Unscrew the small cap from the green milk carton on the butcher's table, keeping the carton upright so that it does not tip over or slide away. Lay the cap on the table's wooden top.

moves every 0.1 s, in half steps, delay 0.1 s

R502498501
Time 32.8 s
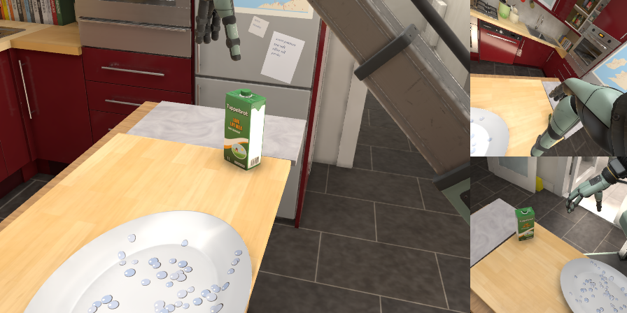C528 R493547436500600500448500586096t515488623i521606624m504606625r487607622e527513405

hold
Ri501500500r500489501
R500500503i502500500m501500500r500458494
Rm502500500r502437467
Rm502500500r503449447
Ri501500500r502477457
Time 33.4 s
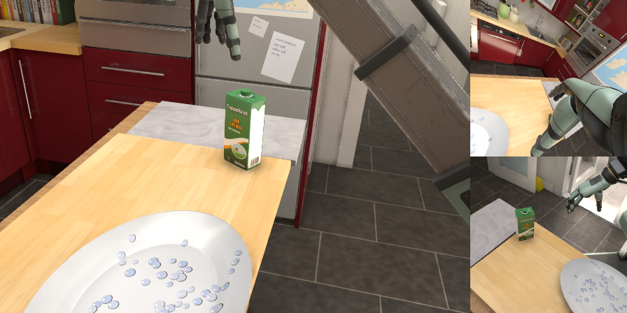C528 R493548436500600500448500586096t515488623i523605624m505606625r488551603e527513405

Rr501496479
Rr500499493
Ri500498501r500500495
R506500518500506500500t500504501i500493501m500496500
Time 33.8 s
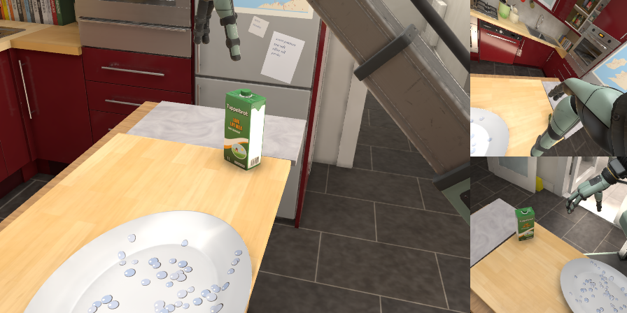C528 R493548436500600500448500586096t515488623i524605624m506606625r490539569e527513405

R510502543500516500500t500507501i500490501m500493500
R522508582500532500500t500510501i500489500m500490500
R527516618500548500500t500510501i500490500m500489500
R535522643500562500500t500510500i500490500m500489500
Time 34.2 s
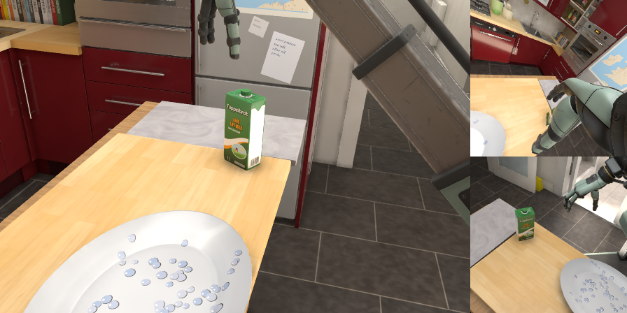C528 R495548443500600500458500591084t515496624i524593625m506598625r490540566e526514413

R537530653500570500500t500511500i500490500m500489500
R537538656500576500500t500511500i500489500m500489500
R537546653501580498500t500511500i500489500m500489500
R534554648501582498500t500511500i500495500m500489500
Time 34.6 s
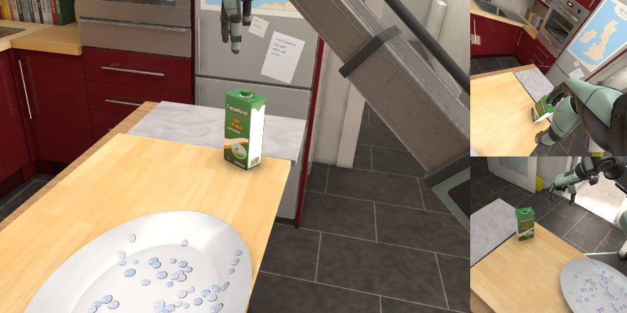C528 R501554468500600499497501600058t515509625i524580626m506584625r490540566e521518432

R533562639501586498500t500509500i500495500m500495500
R531572630503588500500t500503500m500495500
R529580617503588500500t500503500
R523584599501584498500t500503499i500498499r500500499
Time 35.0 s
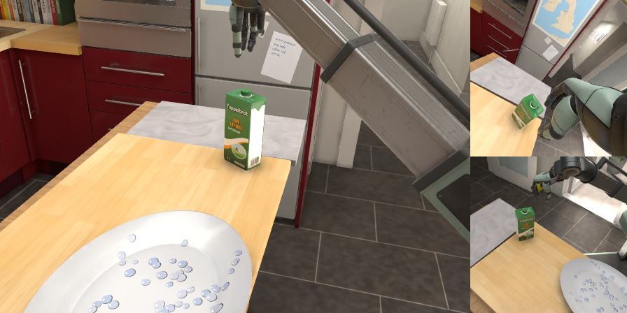C528 R507564491499600499545501589041t515518625i524574626m506575625r490540566e513527453

R519580579501574498500t500509499i500495499m500495499r500500497
R514568557501560498500t500501500i500501500m501500500r501500500
R510554540501546498500t500498500m500501500r500500501
R506536524500532500500
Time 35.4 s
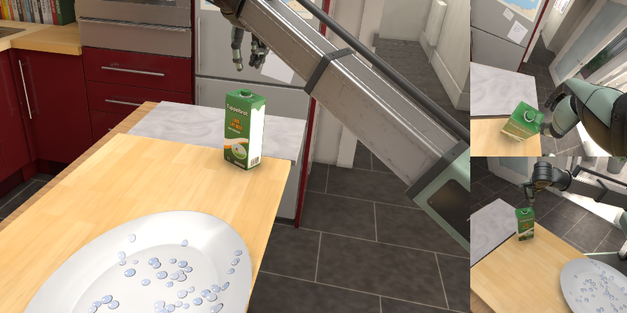C528 R510578504500600500577500564034t515523624i524572625m506572625r490540565e507538469

R504518511t500498500i500501500
R502506504500506500500
hold
hold
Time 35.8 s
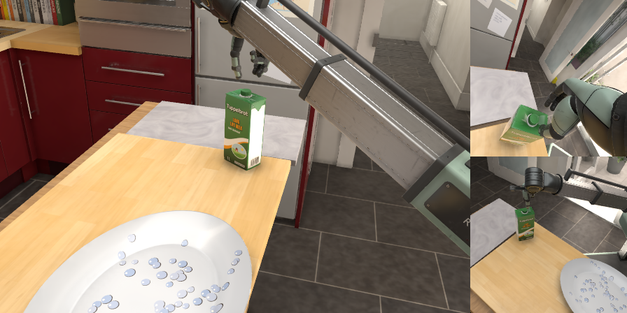C528 R510581506500600500584500555039t515520624i524574625m506574625r490540566e506540472

hold
hold
hold
R502496501
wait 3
R502500501
R499504507
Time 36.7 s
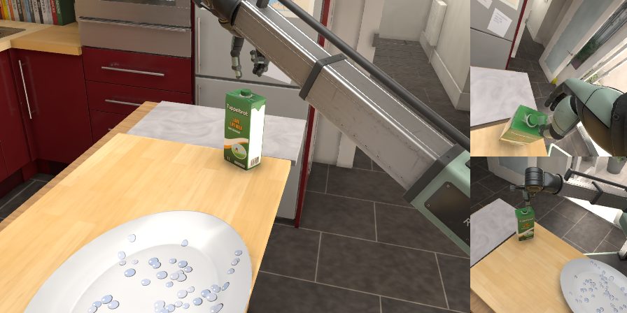C528 R510581506500600500583500555039t515520624i524574625m506574625r490540566e506540472

R495512512
R494526516500502500500
R494536516500506500500
R495540512500508500500
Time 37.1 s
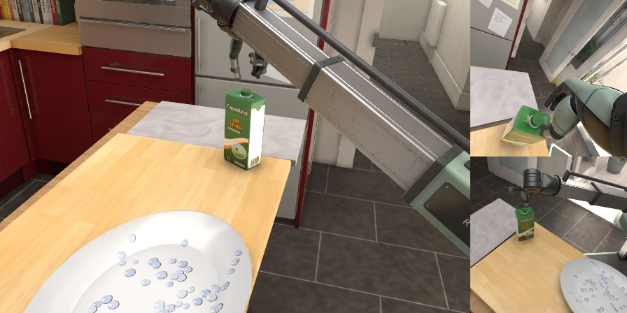C528 R509584508500600500584500554039t515520624i524574625m506574625r490540566e505543474

R498536509500508500500
R500528503
R502520501500504500500
hold
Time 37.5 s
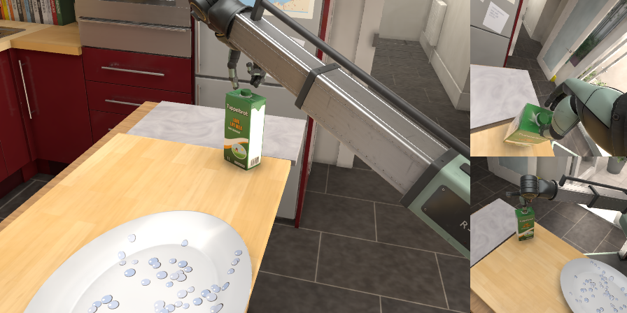C528 R509590509500600500586500551039t515520624i524574625m506574625r490540566e504548475

hold
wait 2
R502502501
R502506501
R502510501
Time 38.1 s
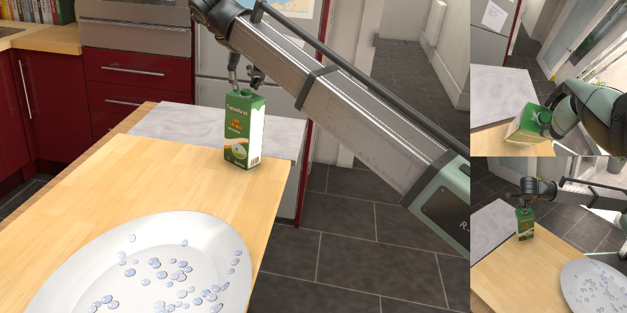C528 R509591509500600500586500551039t515520624i524574625m506574625r490540566e504548475

R502510501
R502510501
R502510501
R500512500
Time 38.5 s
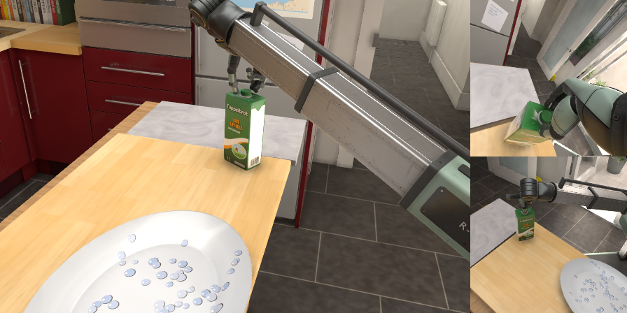C528 R509593509500600500586500551039t515520624i524574625m506574625r490540566e504550475

R500512500
R500512500
R502510501
R502498501
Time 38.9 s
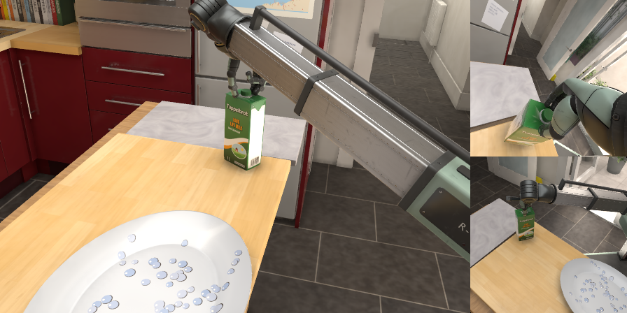C528 R509595509500600500586500551039t515520624i524574625m506574625r490540566e504552475

hold
hold
hold
hold
hold
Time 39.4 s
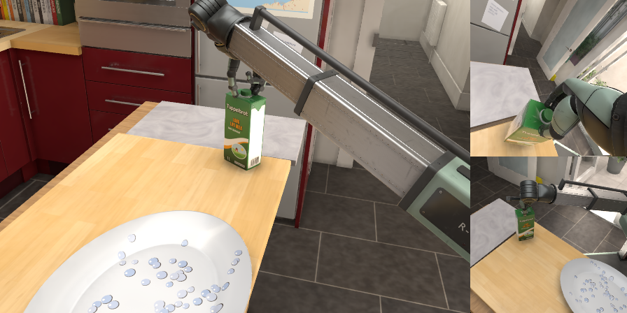C528 R509594509500600500586500551039t515520624i524574625m506574625r490540566e504552475

R503492503
R504486501t500501500i500499500m500499500
Rt500504500i500495500m500495500
hold
Rt500504500i500495500m500495500
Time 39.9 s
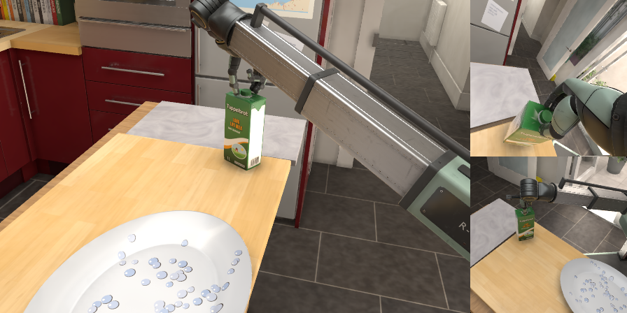C528 R509593509500600500586500551032t515523624i524570625m506570625r490540566e504550475

Rt500503500i500495500m500495500
R502498501t500503500i500495500m500495500
Rt500503500i500495500m500495500
Rt500503500i500495500m500498500
Rt500504500i500501500m500501500
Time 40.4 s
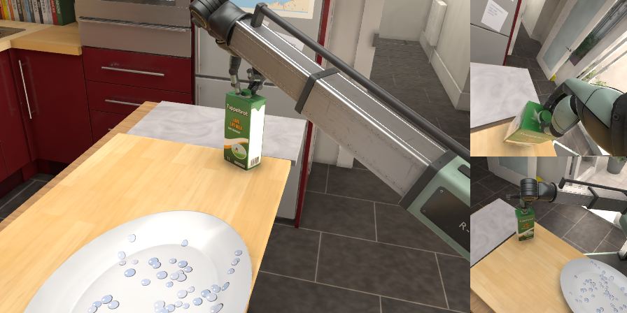C528 R509593509500600500586500551023t515526624i524564626m506565626r490540566e504550475

Rt500507499i499496499m500496499r500500499
Rt501514496i499492497m500492497r500500497
Rt501511497i499492498m500492497
Rt501512496i499492498r500500497
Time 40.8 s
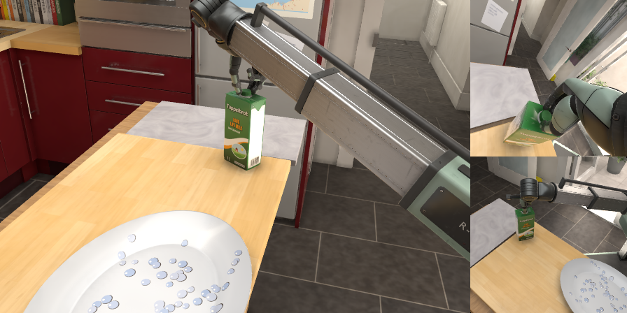C528 R509593509500600500586500551020t515529624i524563625m506564625r490540564e504550475

Rt501514496m500492497r500500497
hold
Ri499492497r500500497
Rt501515496r500501497
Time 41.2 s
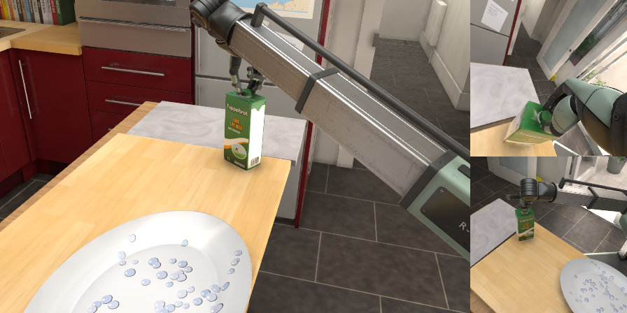C528 R509593509500600500586500551020t515529624i524563625m506564625r490540561e504550475

hold
Rt501516495r500501497
Rt501508498i499496499m500496499r500500499
Rt500499500i500499500m500499500r500499501
Ri500501500m500501500
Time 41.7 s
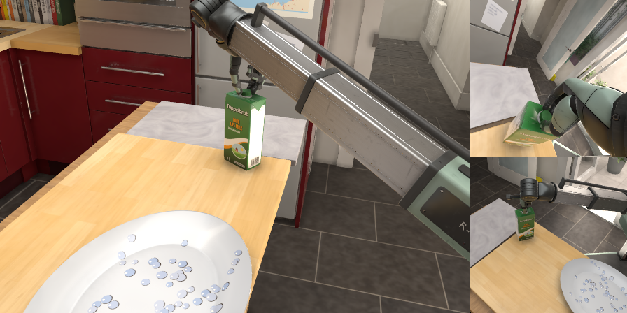C528 R509593509500600500586500551021t515528624i524564625m506564626r490541558e504550475

Rt500499500
Ri500501500m500501500
Rt500499500i500501500m500501500
Rt500496500i500504500m500504500
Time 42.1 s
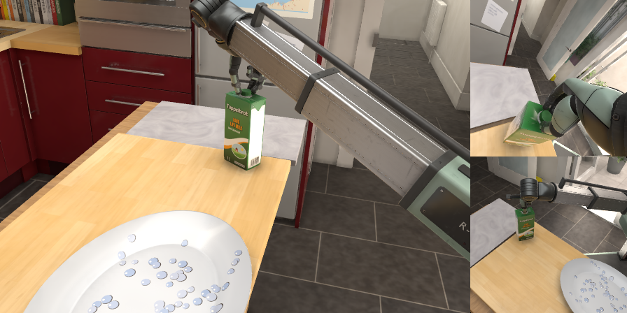C528 R509593509500600500586500551024t515527624i525565625m506566626r490540559e504550475

Rt500497500m500504499
Rr500500501
Rr500500504
R500498503i499501500m500501500r500500505
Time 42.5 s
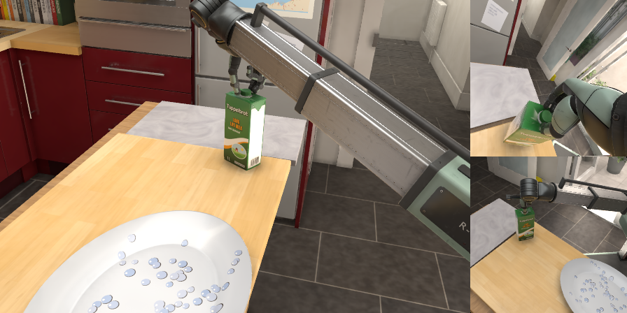C528 R509593509500600500586500551031t515524624i525569625m506570625r490540560e504550475

R499498504r500500505
Rt500503500i499496500m500498500r500500504
Rt500504500m500496500
Rt500504500i500495500
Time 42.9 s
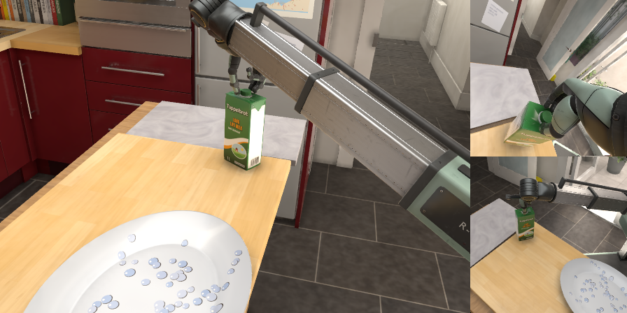C528 R509593510500600500586500551027t515526624i523566625m506568625r490540566e504550476

R502500501t500504500i500495500m500496500
Ri500495500m500496500
Rt500499500i500499500m500501500
Rt500508498i500497499m500497499r500500499
Rt501517495i499493497m500494497r500500497
Rt502523492i498490496m499490496
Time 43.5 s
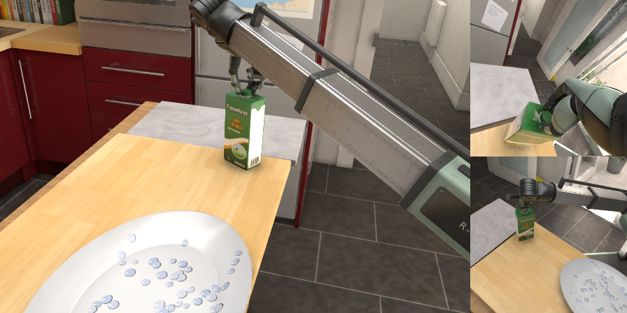C528 R509593510500600500586500551020t515529624i524562625m506566625r490540565e504550476

Rt502521493r500500497
R502498501i498490497m500489496r500500497
hold
Ri499490497r500500497
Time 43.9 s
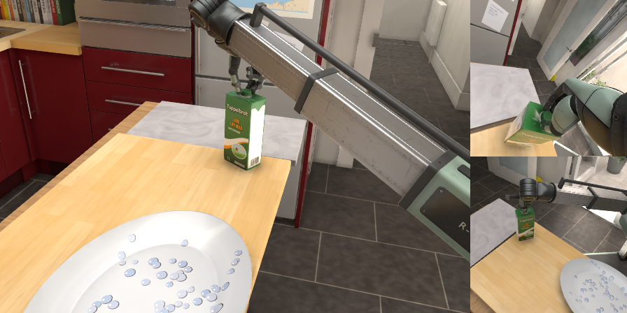C528 R509593510500600500586500551019t516530624i523562625m506565624r490540561e504550476

Rt501520493r500501497
hold
Rr500501497
Rt501516495i499493498m499492497r500500499
Rt500505499i499498499m500497499
